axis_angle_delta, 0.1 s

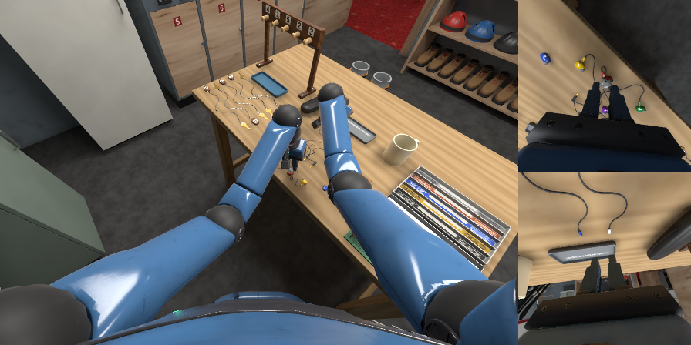R 779 -331 70, 42 -47 -78, 75 66 0, 17. L 564 -117 48, 2 -17 -99, 37 92 -15, 20. Camera 102 0 686, 56 -1 -83, -1 -100 0

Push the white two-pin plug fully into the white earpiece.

right position: 0.8 1.2 -1.1; rotation: -0.06 -0.05 -1.00 9.0
left position: 3.1 3.1 0.5; rotation: -0.49 -0.32 0.81 9.2; gripper: 0.0
